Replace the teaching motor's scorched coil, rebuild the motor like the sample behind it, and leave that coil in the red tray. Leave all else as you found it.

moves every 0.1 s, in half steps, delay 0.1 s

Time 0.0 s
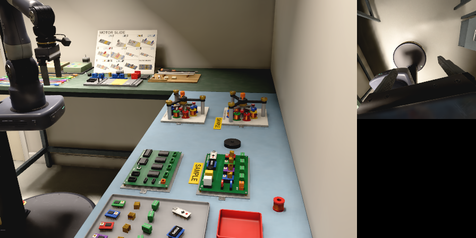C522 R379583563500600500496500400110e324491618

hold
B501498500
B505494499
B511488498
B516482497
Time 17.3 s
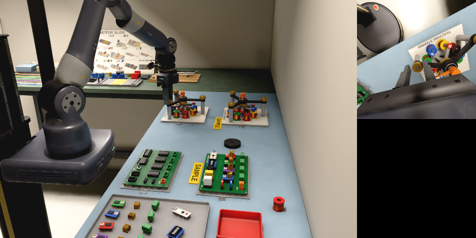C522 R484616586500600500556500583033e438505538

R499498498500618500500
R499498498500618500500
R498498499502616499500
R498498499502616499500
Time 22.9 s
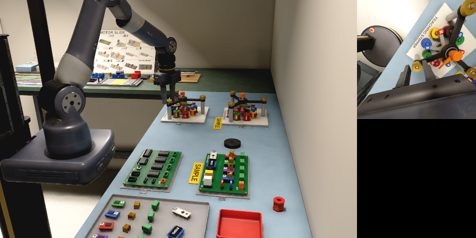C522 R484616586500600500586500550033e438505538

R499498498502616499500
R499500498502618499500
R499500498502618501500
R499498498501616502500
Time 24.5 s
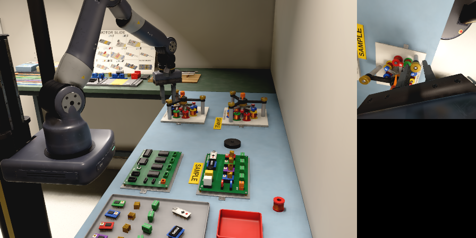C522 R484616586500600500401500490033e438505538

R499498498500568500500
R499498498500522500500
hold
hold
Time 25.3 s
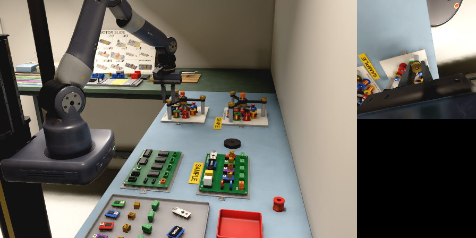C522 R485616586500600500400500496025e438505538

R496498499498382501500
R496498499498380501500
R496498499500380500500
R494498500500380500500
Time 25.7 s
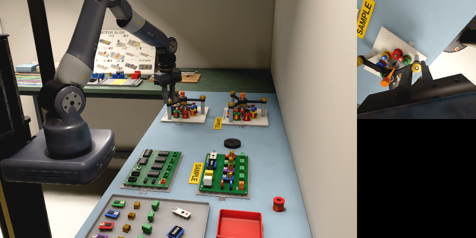C522 R485616586500600500440501420025e438505538

R493498498498380501500
R493498498498380501500
R493498498498380501500
R493498498498380501500
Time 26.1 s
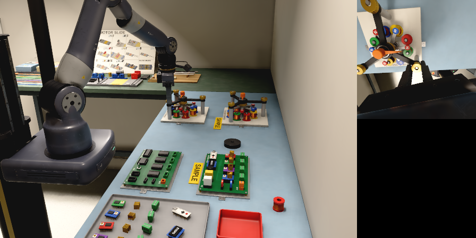C522 R485616586501600501525500403025e438505538

R493498496498380501500
R493498496496380501500
R493498496496380501500
R493498496496380501500
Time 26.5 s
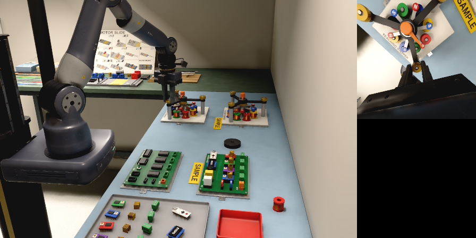C522 R485616587500600501591500459025e438505538

R495498495498380501500
R495498495498382501500
R495498495498382499500
R495498495498380499500
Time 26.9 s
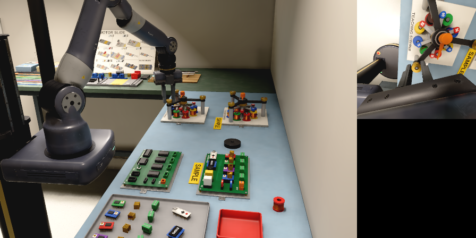C522 R485615587500600501589500545025e438505538

R497498495498378499500
R497498495498378501500
R497498495500380500500
R497498495500380500500
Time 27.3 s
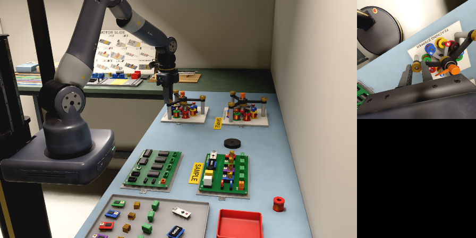C522 R484615586500600501520499598025e438504538

R497498497498390499500
R497498497498430499500
R497498497500482500510
R497498497500544500509
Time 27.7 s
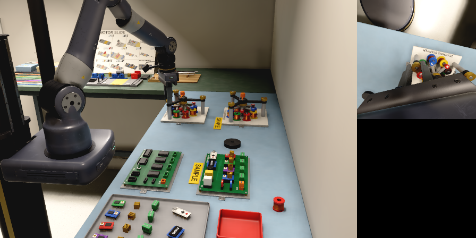C522 R484615586500600501471500596025e438504538

R497498497500592500500
R499498498500614500500
R500498500501618502500
R500500500500618500500
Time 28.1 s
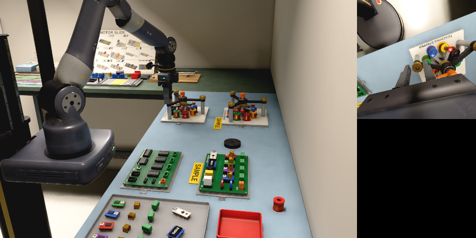C522 R484615586500600500547500588034e438504538

R499500498500616500500
R499498498502616499500
R499498496502616499500
R499498498500618500500
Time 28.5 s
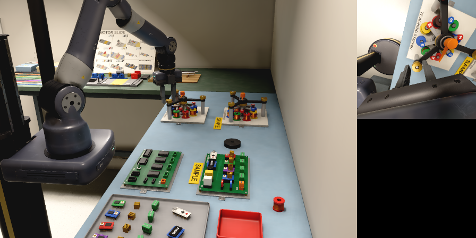C522 R484615586500600500598500520034e438504538

R499498498500618500500
R498500499502616499500
R498500499502618499500
R499498498501618502500
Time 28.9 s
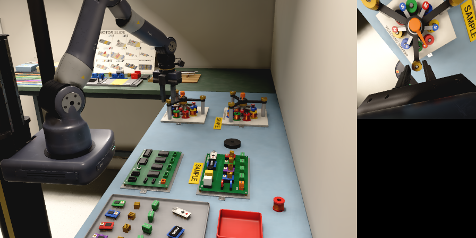C522 R484615586501600500577500436034e438504538

R499498498501618502500
R499498498502618499500
R499500498502616499500
R499500498500616500500
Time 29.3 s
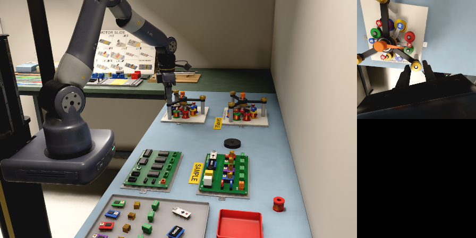C522 R484615586500600500498500400034e438504538

R499498498500618500500
R498498499502618499500
R498498499502616499500
R499498498500616500500
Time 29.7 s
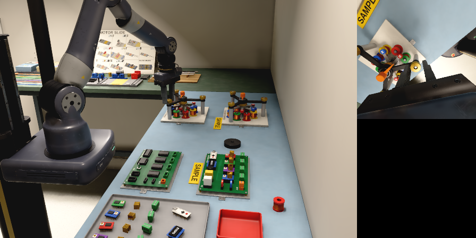C522 R484615586500600500421500439034e438504538

R499498498500618500500
R499500498500618500500
R499500498502610499466
R499498498502568499500
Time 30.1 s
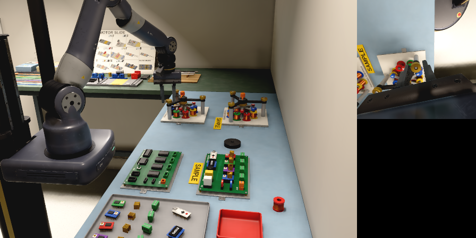C522 R484615586500600500402500521030e438505538

R498498499500524500500
hold
R496498499500492500500
R496498499500450500500
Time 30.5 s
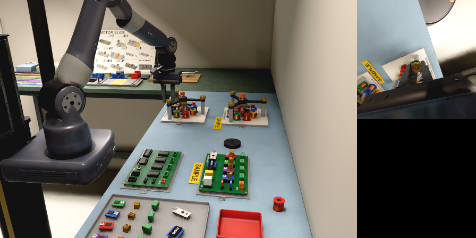C522 R485615586500600500404500530025e438504538

R496498499500404500500
R496498499500384500500
R496498499498382501500
R496498499498382501500
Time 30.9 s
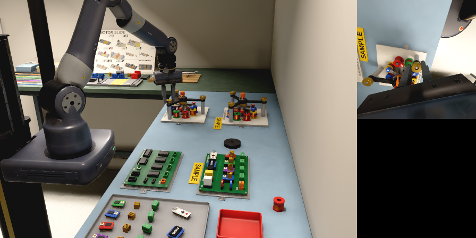C522 R485615586500600500411500454025e438505538

R496498499500380500500
R493498498500380500500
R493498498498380501500
R493498498498378501500
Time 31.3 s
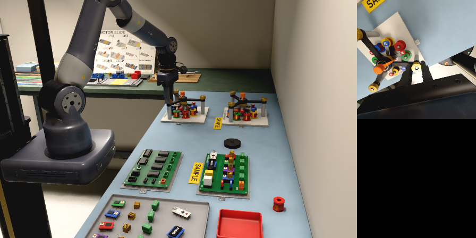C522 R485615586501600500481500402025e438505538

R493498498498380501500
R493498496498380501500
R493498496498382501500
R493496496496382501500
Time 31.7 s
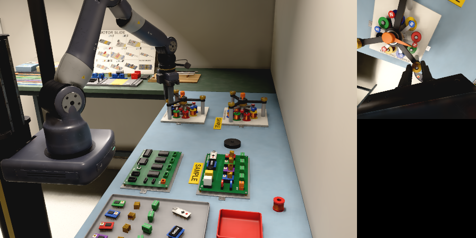C522 R485615587501600501564500423025e438504538

R493496496496380501500
R495494495498380501500
R495494495498380501500
R495492495498380499500
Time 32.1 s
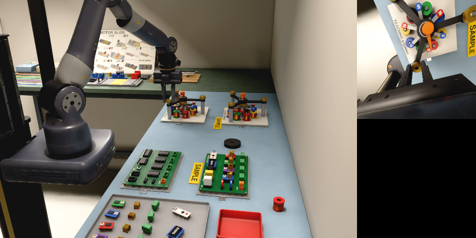C522 R485615587500600501600500503025e438504538

R495492495498382499500
R497490495498380499500
R497490495498380499500
R497490495498378499500
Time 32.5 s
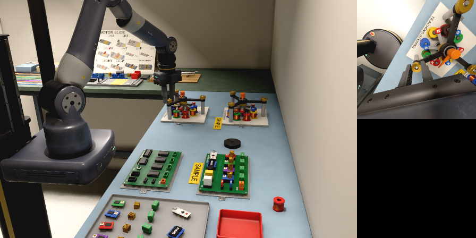C522 R485615587500600500561500579025e438504538

R497490495499380498500
R497490497500380500500
R499498496498390501500
R498500499498432501500
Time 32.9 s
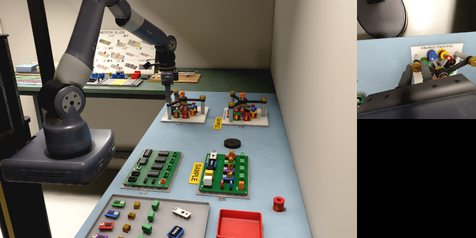C522 R484614586500600500478500598025e437504538

R498500499500476500500
hold
hold
R499486498500500500500
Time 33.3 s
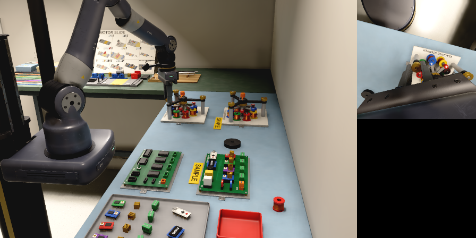C522 R484614586500600500468500595025e437504538

R499476496500504500500
R501472489500522500500
R506478478500546500500
R512490466500572500500
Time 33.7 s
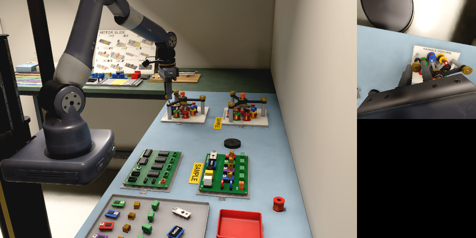C522 R485609584500600500485500599025e436502535

R513506455500592500500
R514516451500602500500
R516520450500604500500
R516526452500604500500
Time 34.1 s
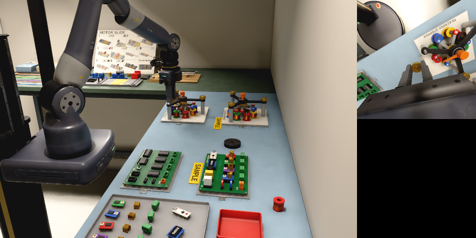C522 R488612574500600500556500583025e437502531

R513532457500604500500
R511538464499602498500
R508542467499602498500
R506544476502604499500
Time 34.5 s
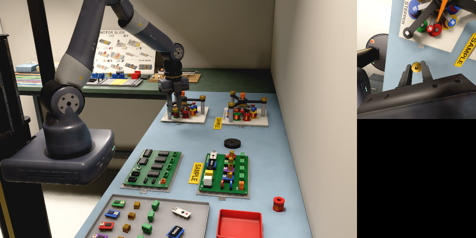C522 R491621566500600500598500518025e442503531

R506544482502604499500
R503540489500604500500
R500536492500602500500
R498530494500582500500
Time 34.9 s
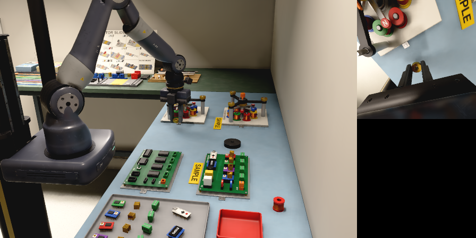C522 R492630563500600500582500443025e447507533

R499526496500558500500
R499522498502532499500
R499518498
R499510498
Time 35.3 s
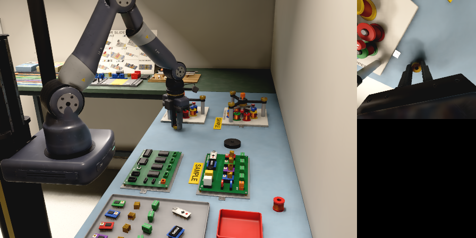C522 R492635563500600500564500423025e450509534

R500502500500500500500
hold
hold
R498500499500500500510
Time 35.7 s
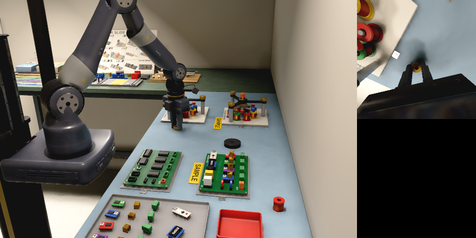C522 R492636563500600500563500423025e450510535

R498500499500500500509
hold
hold
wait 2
R499486498
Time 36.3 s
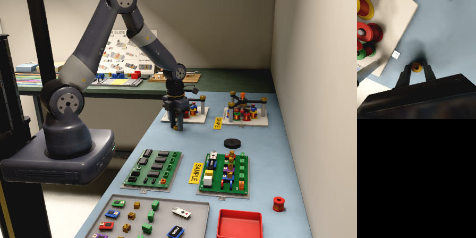C522 R492636563500600500563500423034e450510535

R499470498499504498500
R499442498499522498500
R499418502500546500500
R498404523502574499500
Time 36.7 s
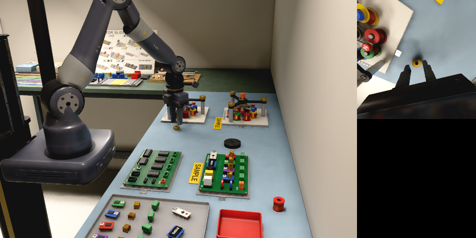C522 R492624564501600500549499413034e444504531

R498406548502596499500
R500426577501604502500
R499452598501606502500
R498474610502606499500
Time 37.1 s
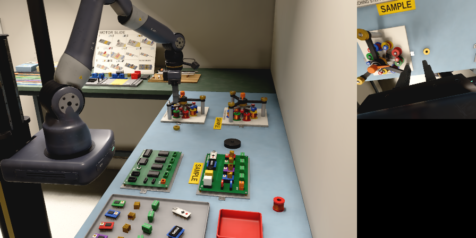C522 R492608580500600500475500403034e439503533

R499488614502606499500
R500494616502608499500
R501496612502606499500
R501502612502608499500
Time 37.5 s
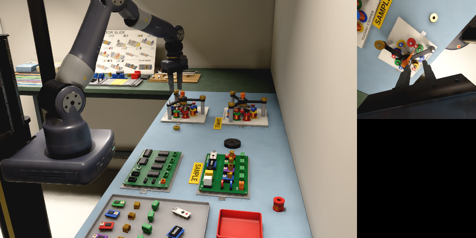C522 R492606602500600499418500443034e441509544

R499512604502604499500
R498526577502586499500
R500538546502560499500
R501540520502532499500
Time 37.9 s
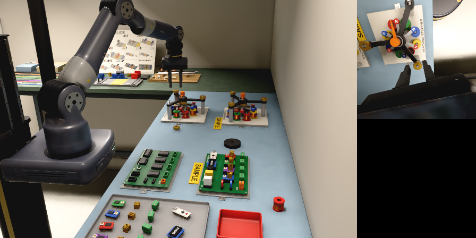C522 R492612623500600499401500513034e445522559

R499534504
R499518496
R499506496502500499466
hold
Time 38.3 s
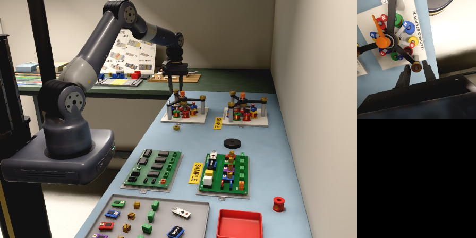C522 R492617624500600500402500518032e446524561

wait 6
R500498500
hold
hold
R502496499500450500500
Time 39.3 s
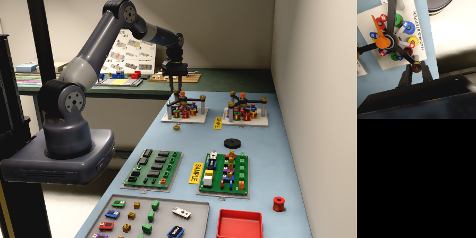C522 R492617623500600500402500518025e446524561

R502496499499400498500
R500496500499382498500
R500496500499382498500
R500496500499382498500
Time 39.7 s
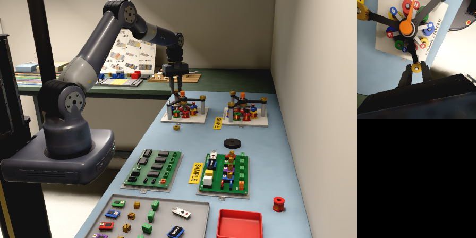C522 R492617624500600500420500440025e446524561

R498496501500384500500
R498496501500382500500
R498496499499382498500
R498496499499384498500
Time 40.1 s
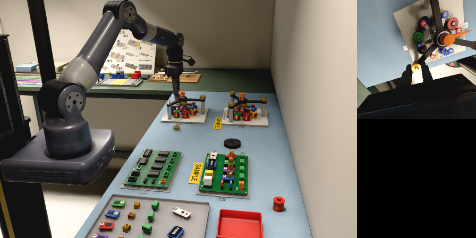C522 R492617624500600500496500400025e446524561

R498496499498384501500
R498496499498382501500
R497496497498382499500
R497496497498382499500
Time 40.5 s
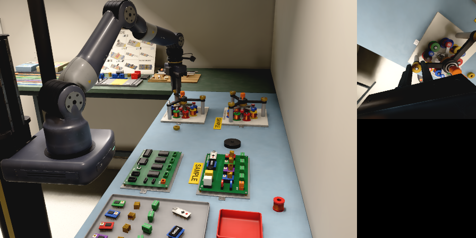C522 R492617624500600501575500434025e446524561

R497496497498382499500
R497496495498384499500
R497496495498384499500
R498496494498384499500
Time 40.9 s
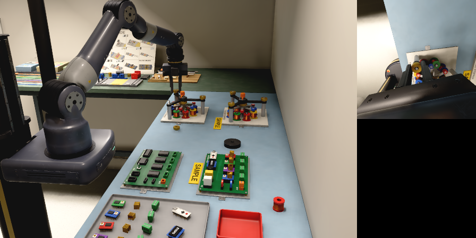C522 R492617624500600501598500518025e446524560

R498496494498384499500
R498496494498382499500
R500496494498382499500
R501496496499382498500
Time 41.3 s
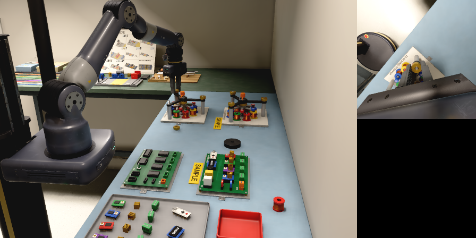C522 R492617624500600500548500588025e446524561

R501496496499382498500
R501496496499384498500
R501496496499390498500
R501496498499432498500
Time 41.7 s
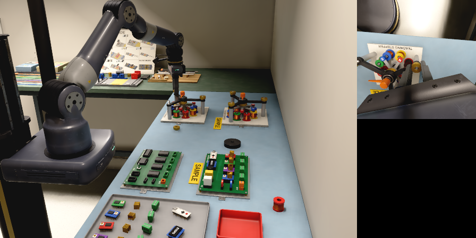C522 R492617624500600500464500593025e446524560

R501496498499484498510
R501496498499546498508
R501498498499594498500
R498500499500614500500
